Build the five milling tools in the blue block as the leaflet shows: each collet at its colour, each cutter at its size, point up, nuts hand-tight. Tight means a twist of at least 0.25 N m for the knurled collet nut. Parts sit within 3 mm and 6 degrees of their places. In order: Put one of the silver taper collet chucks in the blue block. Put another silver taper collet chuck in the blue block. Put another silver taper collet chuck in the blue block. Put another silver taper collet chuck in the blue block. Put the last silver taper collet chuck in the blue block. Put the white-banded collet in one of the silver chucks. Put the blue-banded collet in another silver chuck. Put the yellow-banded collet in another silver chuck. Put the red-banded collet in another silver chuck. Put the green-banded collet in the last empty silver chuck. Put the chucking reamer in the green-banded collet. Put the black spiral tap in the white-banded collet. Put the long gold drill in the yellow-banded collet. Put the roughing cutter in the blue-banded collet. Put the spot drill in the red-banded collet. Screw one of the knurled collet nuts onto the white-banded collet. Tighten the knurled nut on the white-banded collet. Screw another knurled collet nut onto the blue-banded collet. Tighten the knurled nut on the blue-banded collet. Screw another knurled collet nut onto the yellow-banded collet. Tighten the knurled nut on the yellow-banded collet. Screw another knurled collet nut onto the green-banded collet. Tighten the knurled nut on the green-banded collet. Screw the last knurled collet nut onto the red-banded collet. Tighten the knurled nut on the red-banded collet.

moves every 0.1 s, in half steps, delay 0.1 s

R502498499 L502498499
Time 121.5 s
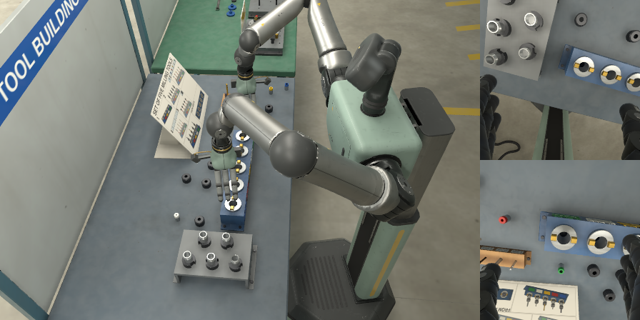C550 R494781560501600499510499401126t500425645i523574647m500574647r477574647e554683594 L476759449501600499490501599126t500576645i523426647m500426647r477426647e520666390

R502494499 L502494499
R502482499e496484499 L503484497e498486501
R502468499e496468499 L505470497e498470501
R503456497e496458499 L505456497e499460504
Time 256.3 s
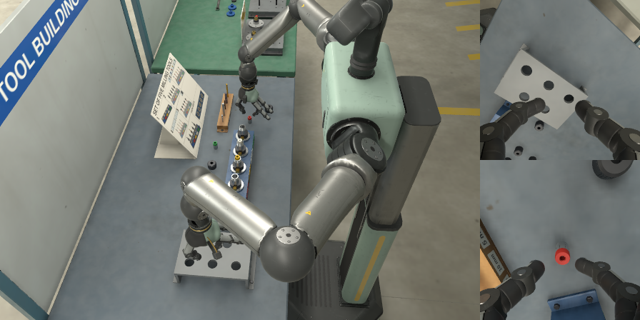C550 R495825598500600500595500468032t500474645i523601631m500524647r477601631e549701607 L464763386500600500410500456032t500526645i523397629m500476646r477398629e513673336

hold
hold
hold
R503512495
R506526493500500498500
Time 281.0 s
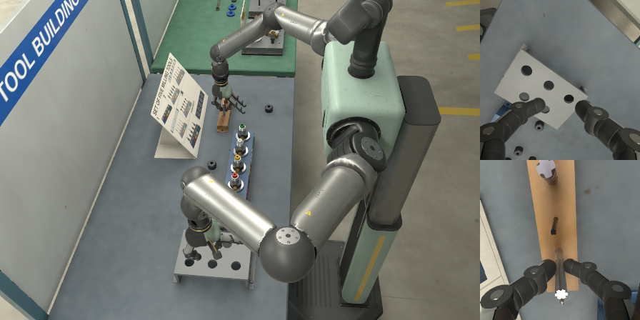C550 R465823603500600500599500490006t500487645i523593637m500511646r477593637e525704596 L464763386500600500410500456032t500526645i523397629m500476646r477398629e513673336

Rr500498501
R502496499r500499500
hold
Rr500497502
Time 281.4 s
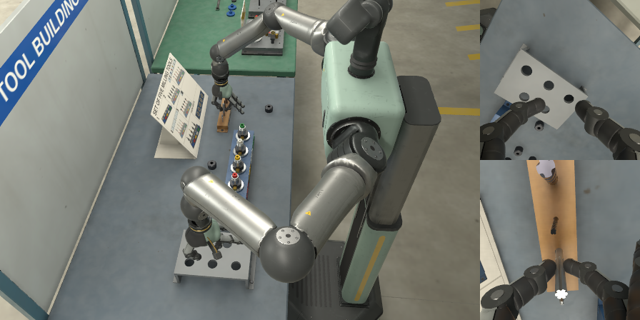C550 R465823603500600500600500490006t500487645i523587641m500511647r477589640e525704596 L464763386500600500410500456032t500526645i523397629m500476646r477398629e513673336

Rr500495503
hold
R502494500
R502484500
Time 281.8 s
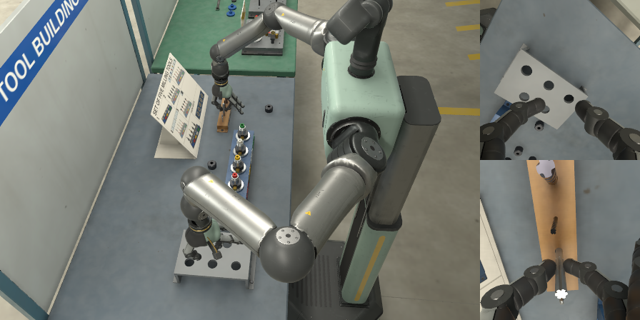C550 R465823603500600500599500490006t500487645i523586642m500511647r477585642e525704596 L464763386500600500410500456032t500526645i523397629m500476646r477398629e513673336

R502472499r500498501
R504454493
R508440485
R518430461
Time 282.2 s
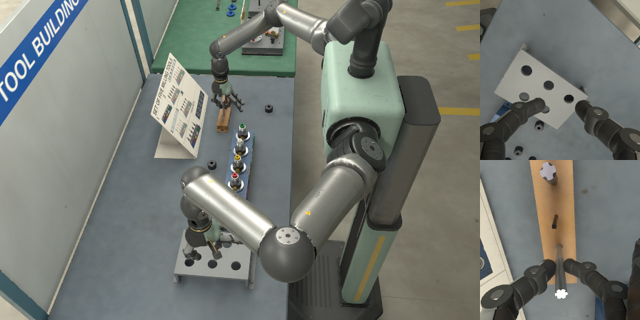C550 R465817603500600500600500490006t500487645i523586642m500511647r477584642e527701598 L464763386500600500410500456032t500526645i523397629m500476646r477398629e513673336

R531432440
R536436426
R537438423e524472512 Le495502503
R538440421
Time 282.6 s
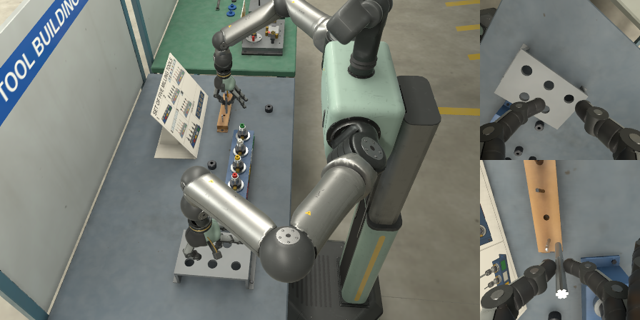C550 R471803592500600500599500490006t500487645i523586642m500511647r477583643e535694603 L464763386500600500410500456032t500526645i523397629m500476646r477398629e513673336

R537442423
R537442423
R539440423
R539442423
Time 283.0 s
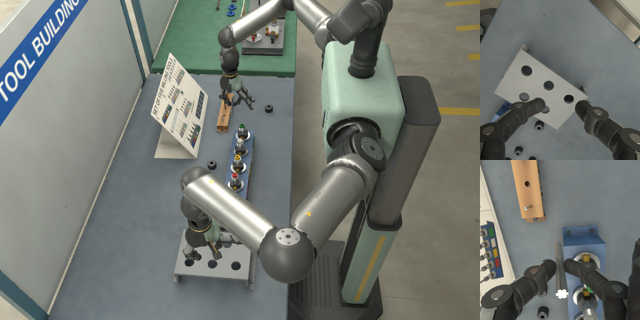C550 R479790575499600500599501490006t500487645i523586642m500511647r477583643e541690605 L464763386500600500410500456032t500526645i523397629m500476646r477398629e513673336

R536446426
R529454439e485474492
R521466456e485470492
R512482476e491480496
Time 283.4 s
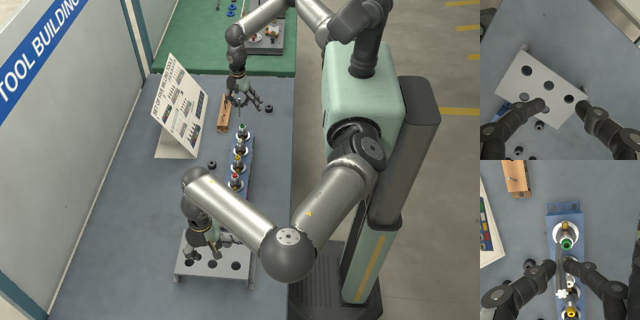C550 R486779560499600501599501490006t500487645i523586642m500511647r477583643e541686605 L464763386500600500410500456032t500526645i523397629m500476646r477398629e513673336

hold
hold
hold
hold
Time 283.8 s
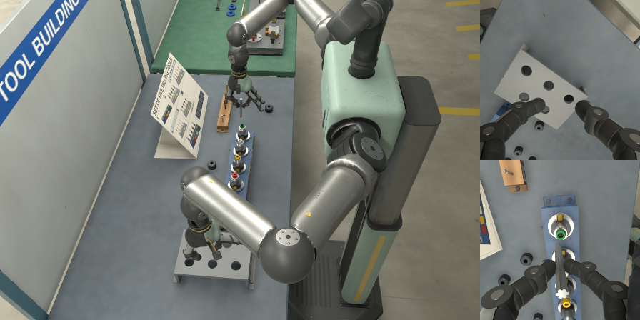C550 R488777558500600500599500490006t500487645i523586642m500511647r477583643e540683604 L464763386500600500410500456032t500526645i523397629m500476646r477398629e513673336

hold
R502514499499500496500 Le500506502
R502530500500500492500
R502536500500500492500
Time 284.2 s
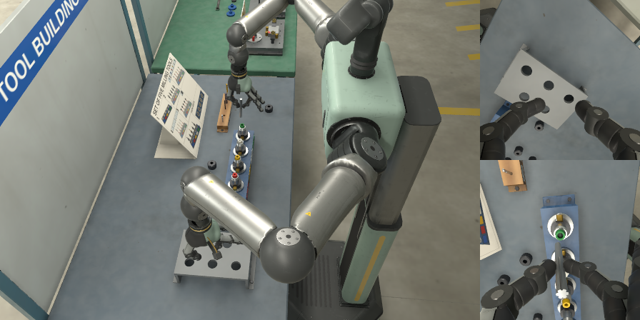C550 R488778558501600500599499490006t500487645i523586642m500511647r477583643e539684604 L464763386500600500410500456032t500526645i523397629m500476646r477398629e513673336

R500532500499500496500
R502528500
R504518501
R504508501500500500500
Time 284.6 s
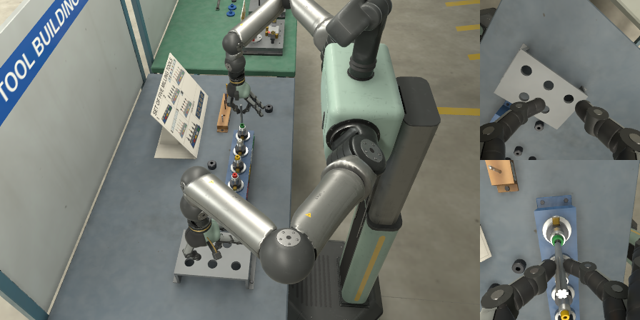C550 R488786558506600500599494490006t500487645i523586642m500511647r477583643e536687603 L464763386500600500410500456032t500526645i523397629m500476646r477398629e514674336

hold
hold
hold
hold
R502502499
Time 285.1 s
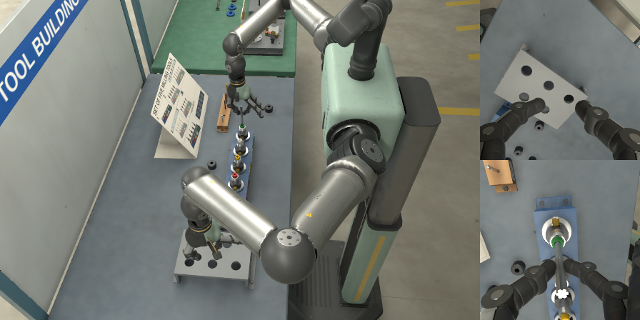C550 R488787558506600500599494490006t500487645i523586642m500511647r477583643e535688602 L464763386500600500410500456032t500526645i523397629m500476646r477398629e514674336

hold
R502502500
R502502500
R502504500
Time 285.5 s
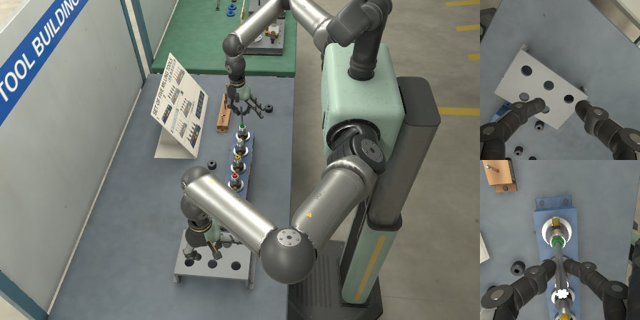C550 R488788558506600500599494490006t500487645i523586642m500511647r477583643e535688602 L464763386500600500410500456032t500526645i523397629m500476646r477398629e514674336

R502504499
R502504499
R502504499
R502506500
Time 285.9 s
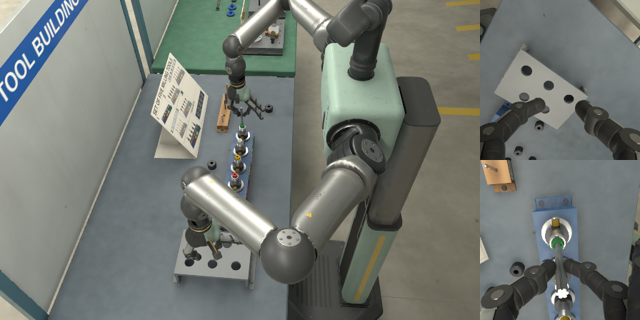C550 R488789558506600499599494490006t500487645i523586642m500511647r477583643e535689602 L464763386500600500410500456032t500526645i523397629m500476646r477398629e514674336

R502508500
R502510500
R502510500
R502508500
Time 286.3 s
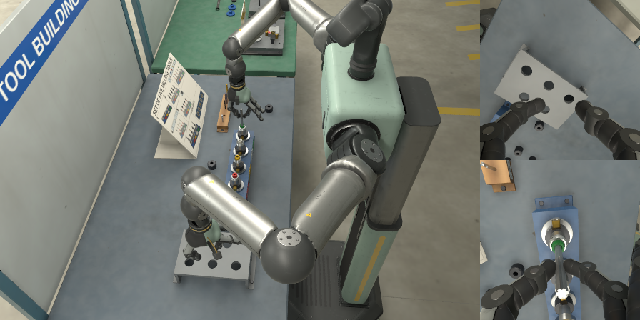C550 R488791558506600500599494490006t500487645i523586642m500511647r477583643e534689602 L464763386500600500410500456032t500526645i523397629m500476646r477398629e514674336

R502508500
R502508499
R502508499
R502508500
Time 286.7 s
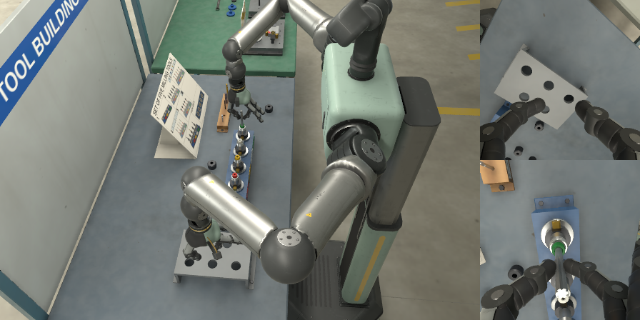C550 R488794558506600499599494490006t500487645i523586642m500511647r477583643e534690602 L464763386500600500410500456032t500526645i523397629m500476646r477398629e514674336

R502510500
R502510500
R502508500
R502508499
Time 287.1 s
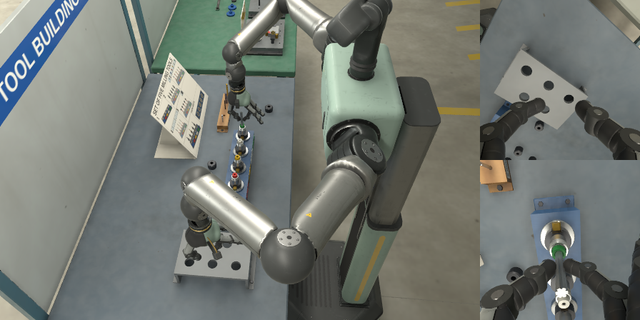C550 R488796558506600499599494490006t500487645i523586642m500511647r477583643e533691602 L464763386500600500410500456032t500526645i523397629m500476646r477398629e514674336

R502506499
hold
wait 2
Rt500503499i500503498m500495498
Rt500501500i500501500m500499500
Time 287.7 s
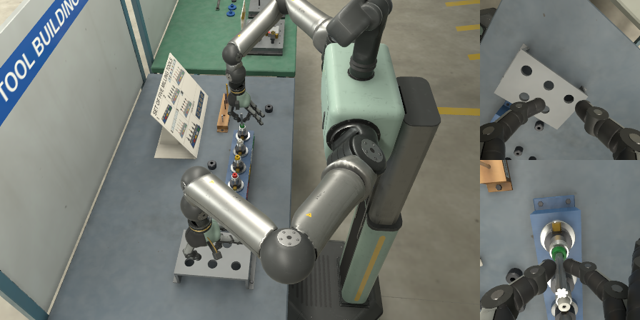C550 R488797558506600499599494490006t500487645i523586642m500511647r477583643e533692602 L464763386500600500410500456032t500526645i523397629m500476646r477398629e514674336

Rt500499500m500501500
hold
Rt500499500m500501500
Rt500498500m500501500r500501499
Rt500495500i500502499m500505500r500503498
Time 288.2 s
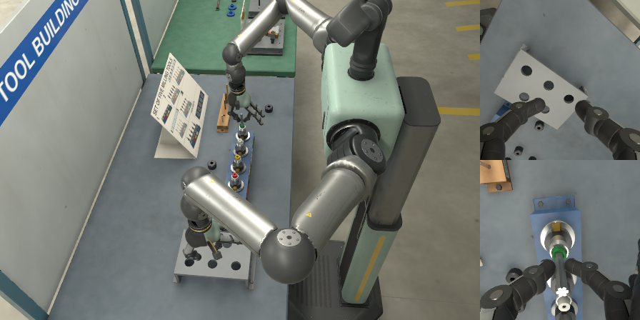C550 R488797558506600499599494490009t500486645i523587642m500513647r477583643e533692602 L464763386500600500410500456032t500526645i523397629m500476646r477398629e514674336

Ri500509494r500511493
Ri500512491r500513492
Rr500512492
Ri500508494r500509493
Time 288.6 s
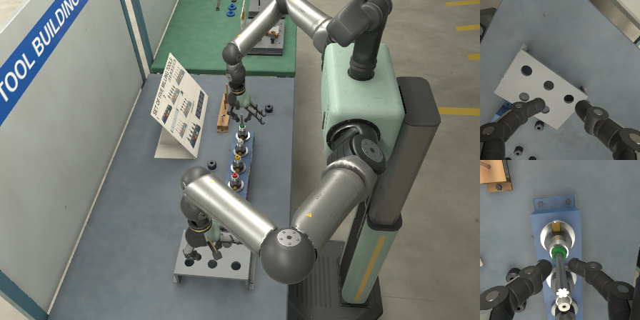C550 R488797558506600499599494490017t500482645i523593637m500517647r477592637e533692602 L464763386500600500410500456032t500526645i523397629m500476646r477398629e514674336

Ri500507494r500506495
R502486500i500504496
R502460500i500503497r500503498
R500440508e513474505
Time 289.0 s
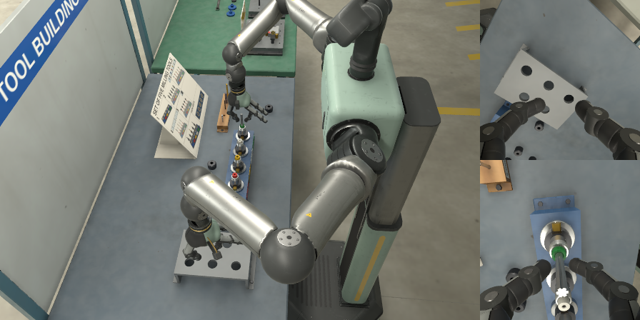C550 R488796558506600499599494490019t500481645i523601631m500517647r477601631e533691602 L464763386500600500410500456032t500526645i523397629m500476646r477398629e514674336

R493436527e516472504
R483462552e517484506
R473504576500500502500r500502498
R470536591
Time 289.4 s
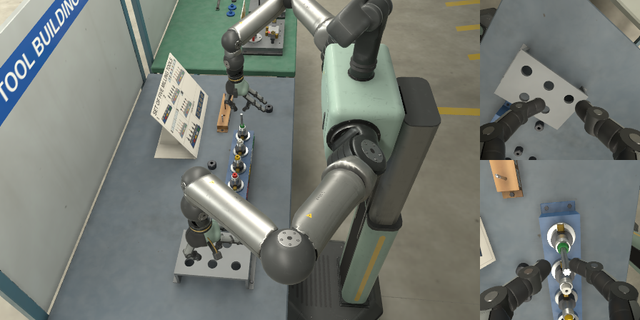C550 R485785563505600499599495490019t500481645i523602629m500517647r477601631e538687603 L464763386500600500410500456032t500526645i523397629m500476646r477398629e514674336

R469546595501498502500
R469544593503498505500
R470544591
R470544589501500504500e479510493
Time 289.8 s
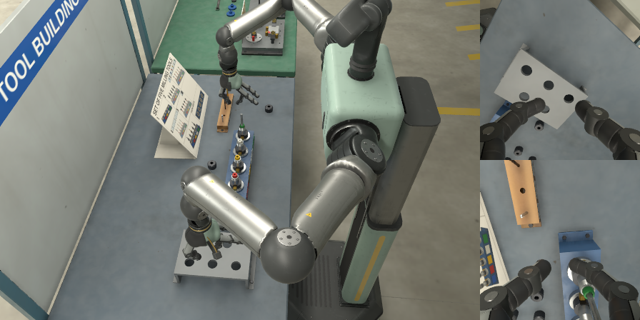C550 R477795586504600499600496491019t500481645i523602629m500517647r477601631e538691604 L464763386500600500410500456032t500526645i523397629m500476646r477398629e514674336

R470544589501500504500
R470546589501500504500
R471548588501500504500
R474546572
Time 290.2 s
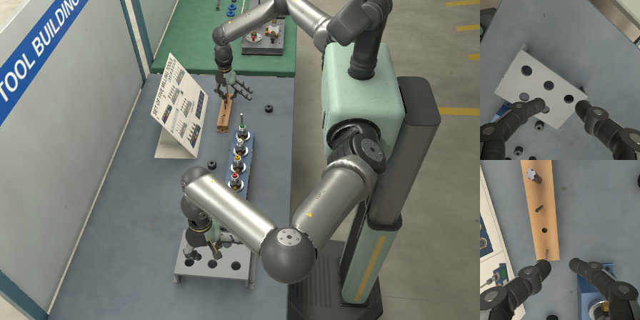C550 R471804603502600499600498491019t500481645i523602629m500517647r477601631e534694602 L464763386500600500410500456032t500526645i523397629m500476646r477398629e514673336

R484542548e470536478
R494530523e479532487
R500512508
hold
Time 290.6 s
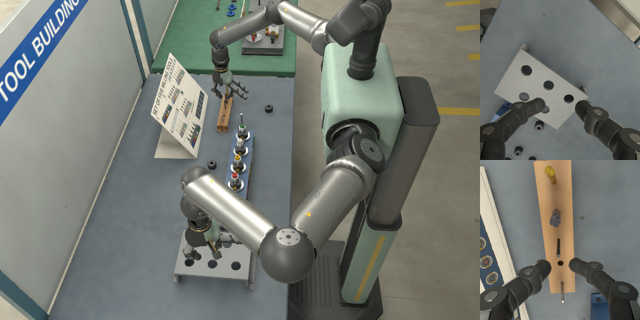C550 R466813615501600499600499491019t500481645i523602629m500517647r477601631e527701598 L464763386500600500410500456032t500526645i523397629m500476646r477398629e514674336

hold
hold
R501522496502502500500
R499546496
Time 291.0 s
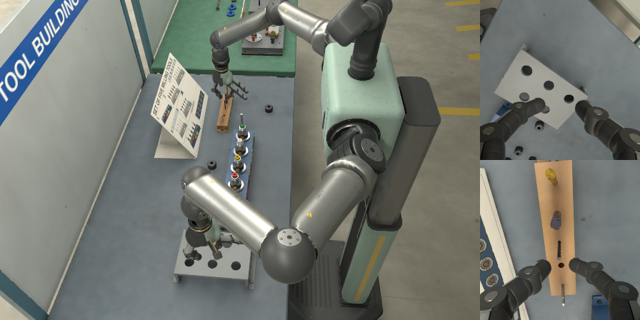C550 R466814615501600499600499491019t500481645i523602629m500517647r477601631e527701598 L464763386500600500410500456032t500526645i523397629m500476646r477398629e514674336

R501550496
R502538499501500502500
R502520499
hold
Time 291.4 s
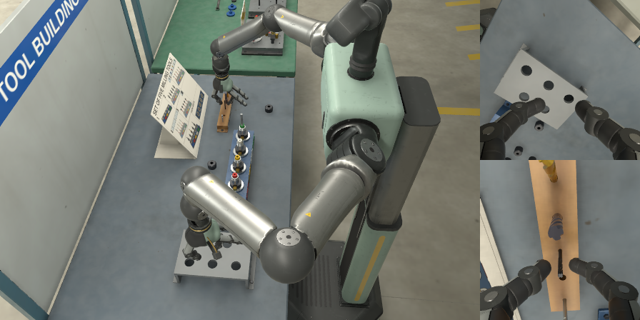C550 R466823615500600500600500490019t500481645i523602629m500517647r477601631e525707596 L464763386500600500410500456032t500526645i523397629m500476646r477398629e514674336

R502498499
hold
R502498499t500503500m500497500r500502498
Rt500506500m500494500
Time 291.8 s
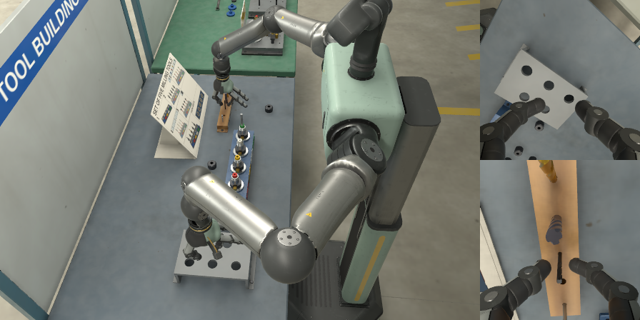C550 R466824615500600501600500490019t500481645i523602629m500517647r477601631e525707596 L464763386500600500410500456032t500526645i523397629m500476646r477398629e514674336

Rm500494500
Rt500506500m500493500r500502498
Rt500506499m500493499
Rt500506499m500493499
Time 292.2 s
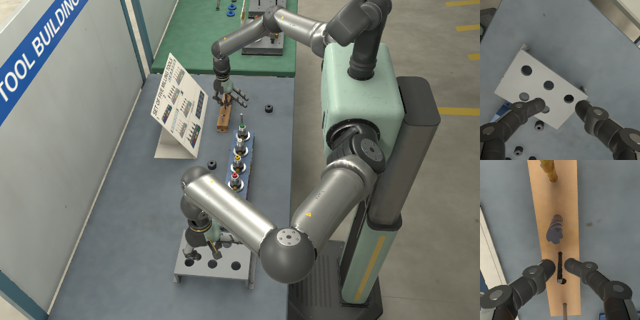C550 R466824614500600501600500490008t500486645i523602629m500512647r477601631e525707596 L464763386500600500410500456032t500526645i523397629m500476646r477398629e514674336

Rt500506500
Rt500502499i500500501m500495498r500502498
Rt500505497i500495504m500490495r500499501
Rt500504497i500494505r500496504
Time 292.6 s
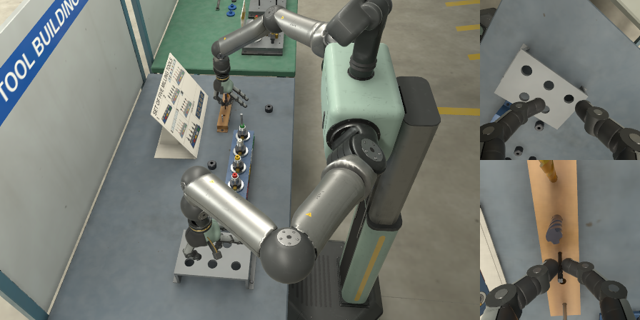C550 R466824615500600501600500490002t500490645i523603629m500509647r477600632e525707596 L464763386500600500410500456032t500526645i523397629m500476646r477398629e514674336

Rt500507498i500492507m500489496r500494505
R502496499t500507498i500496503r500494504
R502486499i500498501m500490497r500495504
R500470498
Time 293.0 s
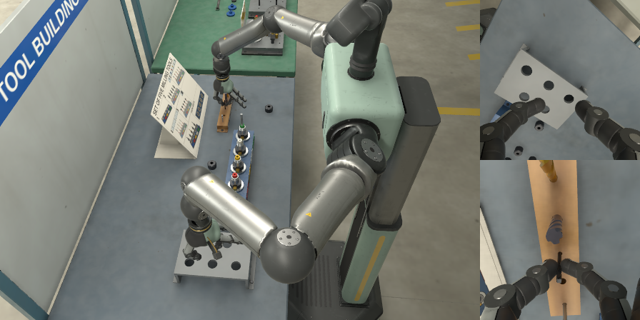C550 R466824614500600501600500490000t500490645i523593637m500508647r477595636e525707596 L464763386500600500410500456032t500526645i523397629m500476646r477398629e514674336

R501452496i500497502m500490495r500495503
R505438489i500495503r500499501
R510432465
R517430438i500496502r500498501
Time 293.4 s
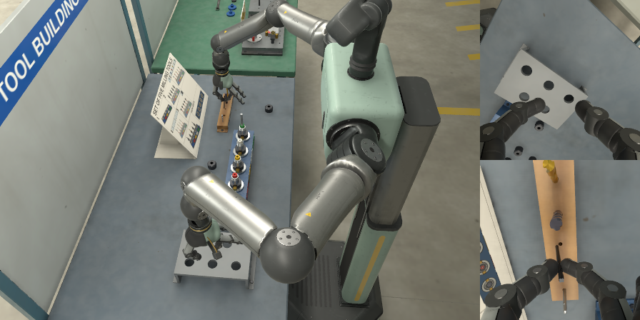C550 R466815614499600501600501490000t500490645i523590639m500508647r477590639e528702599 L464763386500600500410500456032t500526645i523397629m500476646r477398629e514674336

R519436420i500496502m500490496r500499500
R521446413
R522452411499500498500i500496502r500504497
R524456411e505480503
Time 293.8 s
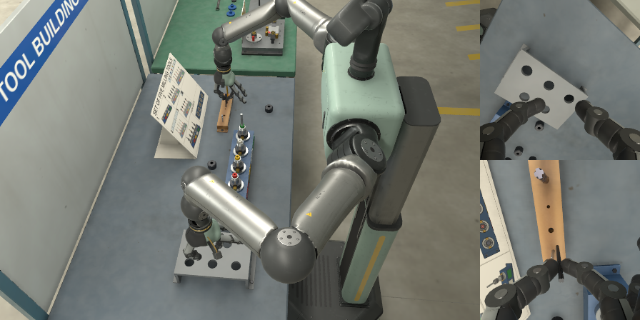C550 R470802598499600501600501490000t500490645i523585642m500508647r477586642e536695603 L464763386500600500410500456032t500526645i523397629m500476646r477398629e514674336

R522456409e500482500
R522456409498500500500e495482497
R522454409
R522454409
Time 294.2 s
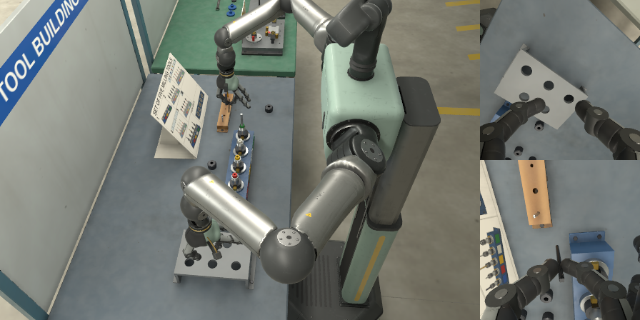C550 R475793579500600501599500490000t500490645i523582643m500508647r477586642e538691604 L464763386500600500410500456032t500526645i523397629m500476646r477398629e514674336

R524458409
R523456407e469476484
R522456409e462462478
R523458407e454454470
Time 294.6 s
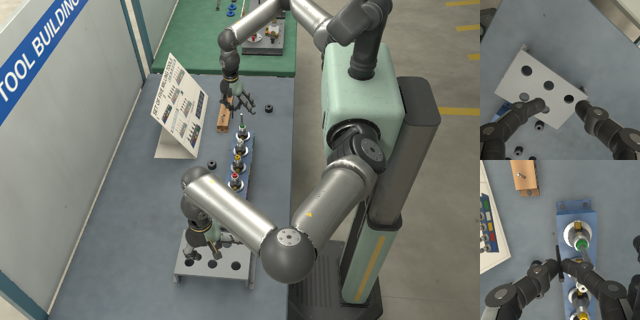C550 R480783559499600501599501490000t500490645i523582643m500508647r477586642e534688602 L464763386500600500410500456032t500526645i523397629m500476646r477398629e514674336

R524466407e452458468
R524476411e449474465
R517500436e459494474
R511520464e471506483
